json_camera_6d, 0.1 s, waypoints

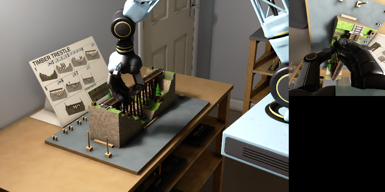R -64 -12 1514, 1 81 58, -94 -19 29, 9, tips 0 -16 175, 30 12 177, 0 17 178, -30 14 177. Base. Camera 834, -1 -91 -42
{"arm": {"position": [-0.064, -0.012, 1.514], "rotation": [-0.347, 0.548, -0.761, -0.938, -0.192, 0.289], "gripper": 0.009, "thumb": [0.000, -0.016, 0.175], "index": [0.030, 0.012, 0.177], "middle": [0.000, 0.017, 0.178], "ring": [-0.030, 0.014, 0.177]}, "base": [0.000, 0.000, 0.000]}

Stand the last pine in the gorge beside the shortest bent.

{"arm": {"position": [-0.063, -0.010, 1.514], "rotation": [-0.350, 0.547, -0.760, -0.936, -0.191, 0.294], "gripper": 0.000, "thumb": [0.000, -0.013, 0.175], "index": [0.030, 0.012, 0.177], "middle": [0.000, 0.013, 0.177], "ring": [-0.030, 0.014, 0.178]}, "base": [0.000, 0.000, 0.000]}
